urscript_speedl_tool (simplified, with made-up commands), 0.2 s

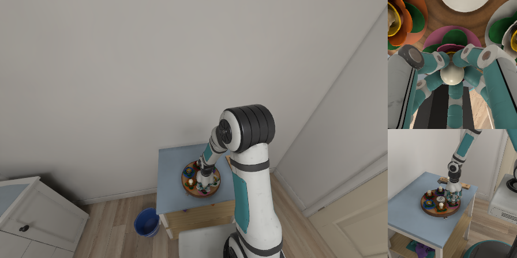R 68 803 411, 0 100 0, 81 0 -58, 23, tips 0 -19 146, 17 -9 146, 15 13 146, -7 18 146, -20 -3 146. Base. Camera 873, 0 63 77, 100 0 0

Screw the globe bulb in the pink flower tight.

speedl(in_tool([0.002, 0.000, 0.000, 0.01, 0.01, 1.23]), a=5)
rq_move(243)
set_thumb([0.000, 0.000, 0.000])
set_index([0.000, 0.006, -0.001])
set_middle([-0.005, 0.002, 0.000])
set_ring([-0.005, -0.008, -0.003])
set_little([0.010, -0.009, -0.005])
set_base([0.000, 0.000, 0.00])
